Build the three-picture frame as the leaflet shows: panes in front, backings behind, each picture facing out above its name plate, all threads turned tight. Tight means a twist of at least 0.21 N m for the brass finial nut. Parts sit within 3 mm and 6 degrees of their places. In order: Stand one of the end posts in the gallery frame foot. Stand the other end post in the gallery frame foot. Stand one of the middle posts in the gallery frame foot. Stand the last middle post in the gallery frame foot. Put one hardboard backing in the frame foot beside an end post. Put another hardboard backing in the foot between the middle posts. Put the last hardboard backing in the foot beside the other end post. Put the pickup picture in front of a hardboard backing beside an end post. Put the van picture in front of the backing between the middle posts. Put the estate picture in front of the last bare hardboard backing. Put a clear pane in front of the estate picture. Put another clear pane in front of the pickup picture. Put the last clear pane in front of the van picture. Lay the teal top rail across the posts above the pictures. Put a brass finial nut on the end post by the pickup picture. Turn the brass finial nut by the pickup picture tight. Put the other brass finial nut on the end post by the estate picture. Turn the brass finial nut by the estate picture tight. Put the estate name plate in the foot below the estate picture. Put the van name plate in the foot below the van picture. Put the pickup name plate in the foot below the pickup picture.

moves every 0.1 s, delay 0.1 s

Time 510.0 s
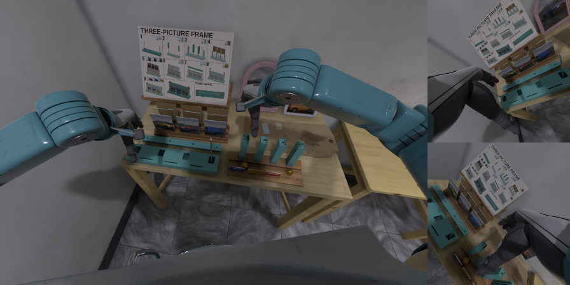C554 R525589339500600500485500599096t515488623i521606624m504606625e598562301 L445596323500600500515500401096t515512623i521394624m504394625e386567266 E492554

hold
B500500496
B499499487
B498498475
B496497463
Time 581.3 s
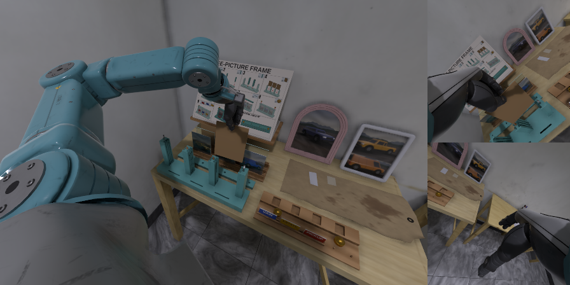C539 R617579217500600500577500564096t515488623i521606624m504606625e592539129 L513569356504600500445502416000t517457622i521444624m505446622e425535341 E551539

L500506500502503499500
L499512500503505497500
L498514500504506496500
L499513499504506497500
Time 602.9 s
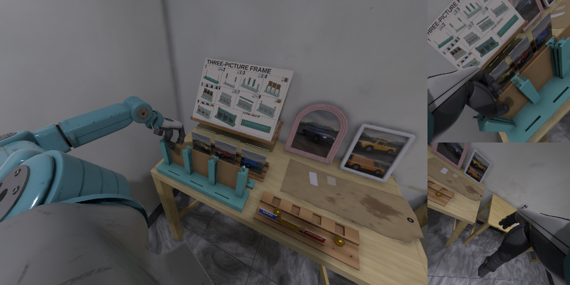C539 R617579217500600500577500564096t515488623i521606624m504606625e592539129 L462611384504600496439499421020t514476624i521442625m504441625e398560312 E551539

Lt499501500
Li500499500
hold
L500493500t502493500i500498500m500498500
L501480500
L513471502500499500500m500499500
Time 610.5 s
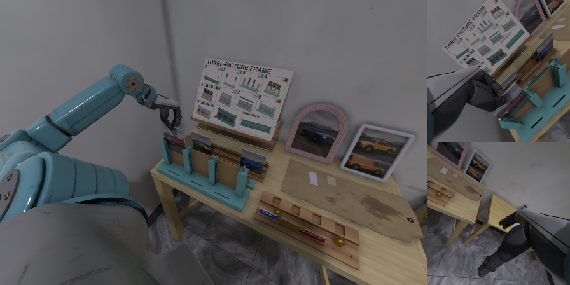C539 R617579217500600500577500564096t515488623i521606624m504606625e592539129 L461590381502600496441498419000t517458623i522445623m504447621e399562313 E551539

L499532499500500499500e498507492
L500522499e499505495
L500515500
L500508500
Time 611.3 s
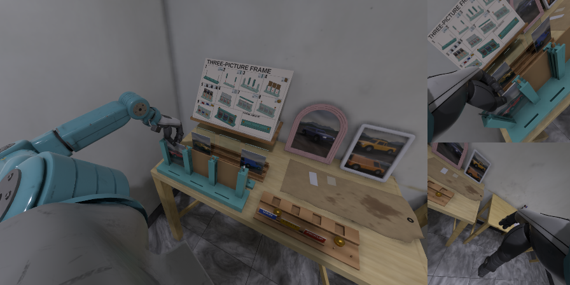C539 R617579217500600500577500564096t515488623i521606624m504606625e592539129 L461607381503600495440498420000t517458623i522445623m504447621e399565310 E551539

hold
Lt499506500i500496500m500495501
Lt500505500i499496500m500495500
Li499496500
Lt500507500i500496500m500494501
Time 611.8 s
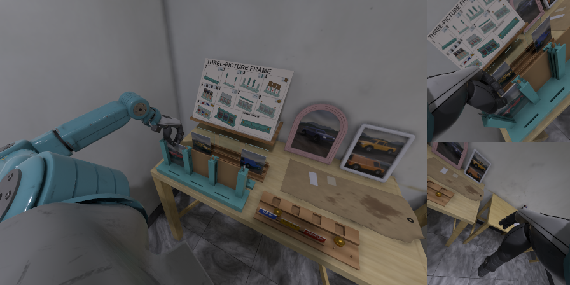C539 R617579217500600500577500564096t515488623i521606624m504606625e592539129 L461607381503600495440498420004t517462623i521442623m504443621e399565310 E551539

Lt498510501i500498501m500497502
Lt497511502i500501501m500500502
Lt497509501i500504500
Li500503500m500501501
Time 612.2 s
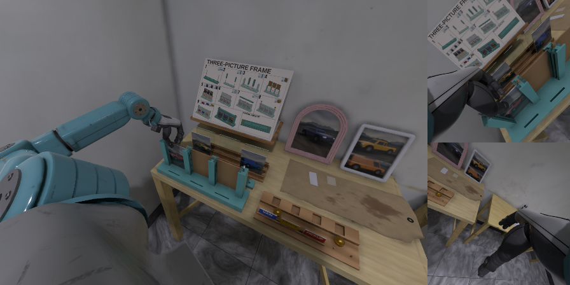C539 R617579217500600500577500564096t515488623i521606624m504606625e592539129 L461607381503600495440498420017t515472624i521440624m504440623e399565310 E551539

Lt499503500i500501501m500500502
Lt500502500i500500501
Li500499501m500499502
Lt500501500i500499501m499498502
Lm499497502
L500499500t502496500i500498500m500498500
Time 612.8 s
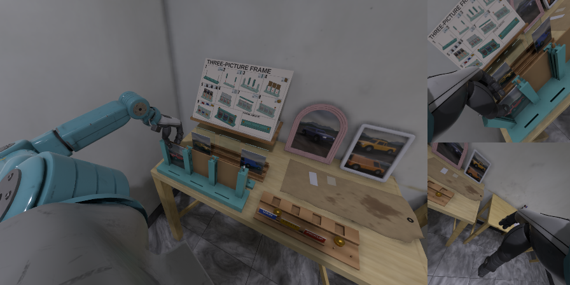C539 R617579217500600500577500564096t515488623i521606624m504606625e592539129 L461606381503600496440498420020t514477624i521441625m504441625e399565310 E551539

L503489500t502493501
L511479500t501494500
L529479498501499500500t500494500e507492517
L547485496502498500500t500497499i500501500e513488526
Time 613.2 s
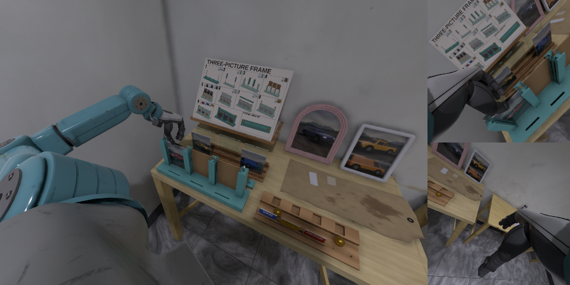C539 R617579217500600500577500564096t515488623i521606624m504606625e592539129 L465601381503600496441498420016t515471624i521440625m504440625e399563311 E551539

L559492495503498499500t501493498i500505499m500502499e517478533
L562496495504498499500t500499500i500499500m500501500e521462538
L562500495503498499500t500495499i500502499m500502499e530456542
L563500495503498499500t501491498i500504498m500503499e540459542
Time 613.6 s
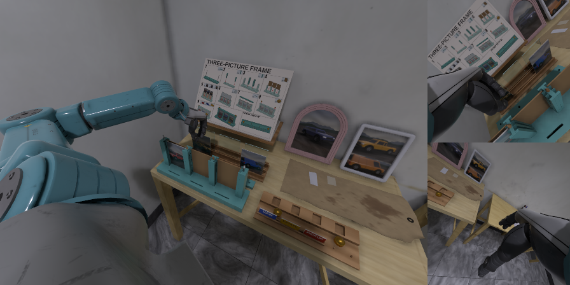C539 R617579217500600500577500564096t515488623i521606624m504606625e592540129 L489598380503600500443502418010t515467623i521441625m504441625e406554325 E551539

L564501494503498499500t500501501i500499501m500499501e548466538
L564500494503498498500t500501501i500499501m500499501e554472533
Re500500500 L563500494502498498500t499505502i500496502m500497501e559479529
L562501495503498499500
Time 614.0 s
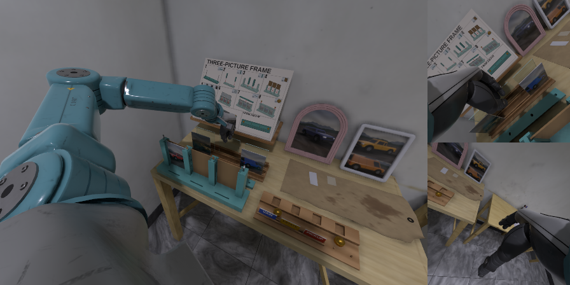C539 R617579217500600500577500564096t515488623i521606624m504606625e592539129 L515598377504600504445506416008t515465624i521441625m504441625e425538341 E551539

L558508495503498499500
L550514496503498499500t500501500i500499500
L532521497
L514522499
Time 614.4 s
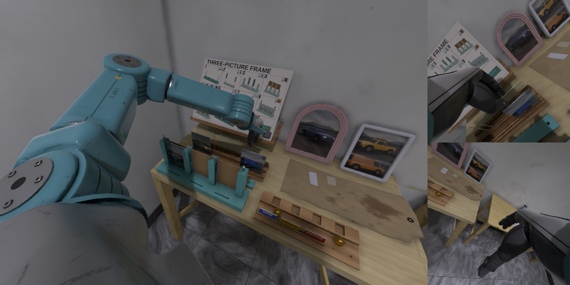C539 R617579217500600500577500564096t515488623i521606624m504606625e592539129 L538602376505600508448509415012t515467624i521440626m504439625e450534349 E551539

L503515500
hold
hold
hold
L499510499
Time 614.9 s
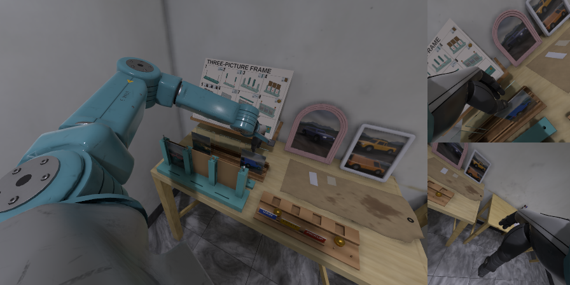C539 R617579217500600500577500564096t515488623i521606624m504606625e592539129 L540607376505600508448510415012t515467624i521439626m504439625e455536350 E551539

L498519497e504505500
L498521497e504505500
L499515499
L499510500
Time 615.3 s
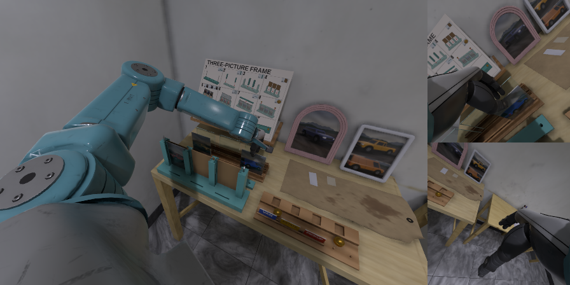C540 R617580217500600500577500564096t515488623i521606624m504606625e592540129 L540614375505600508448510415012t515467624i521439626m504439625e457539350 E551539

hold
hold
hold
Lt502488497i500508497m500508496
Lt502487496
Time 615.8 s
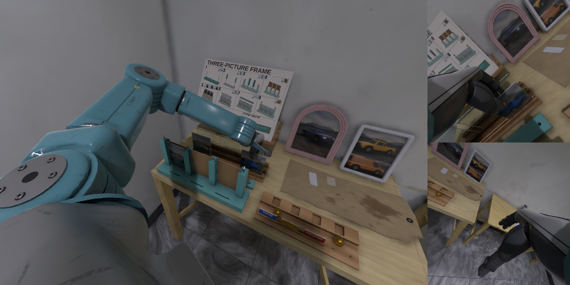C539 R617580217500600500577500564096t515488623i521606624m504606625e592540129 L539616375505600508448510415012t515467624i521440626m504439625e457540350 E551539

Lt502487496i500508497m500508496
Lt502489497i500508497m501507496
Lt501488496m501507496
hold
Lt501488495
hold
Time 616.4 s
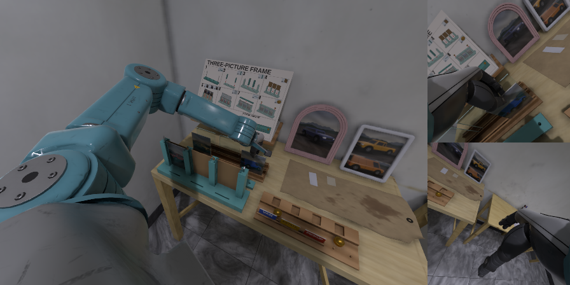C540 R617580217500600500577500564096t515488623i521606624m504606625e592540129 L539616375505600508448510415000t517458623i522445624m505446622e457540350 E551539

hold
L500487500498500501500
L500473501496500503500
L500457500495500503500
L499447498e490477498
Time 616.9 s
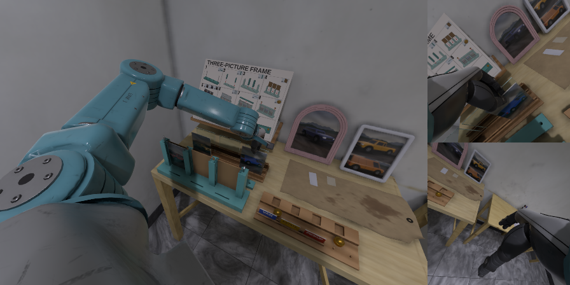C539 R617580217500600500577500564096t515488623i521606624m504606625e592540129 L539609375503600505448505415000t517458623i522445624m505446622e456537350 E551539

L498441497498501501500e488476495
L496439496e486478495
L489439495499500500500
L478445494499500500500
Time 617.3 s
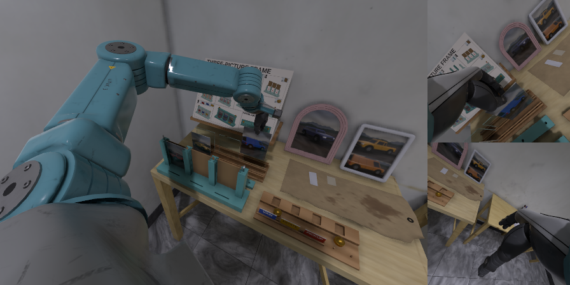C539 R617579217500600500577500564096t515488623i521606624m504606625e592539129 L538583373502600502447503415000t517458623i522445624m505446622e451527348 E551539

L463456495499501500500
L451470495499501500500
L442484495
L439494495499500500500
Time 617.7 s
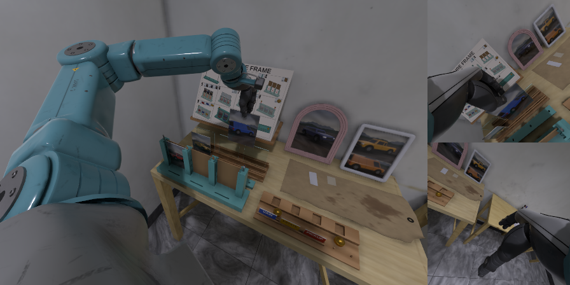C539 R617579217500600500577500564096t515488623i521606624m504606625e592539129 L521567371503600501446503416000t517458623i522445624m505446622e436527345 E551539

L438499495499501500500
L439500495
L448502496499500500500
L460504497e477529478
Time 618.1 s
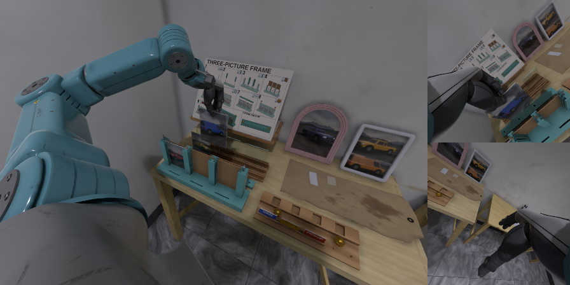C539 R617579217500600500577500564096t515488623i521606624m504606625e592539129 L496566368504600501445503416000t517458623i522445624m505446622e415541335 E551539

L474507498
L486509499
L494508500
hold
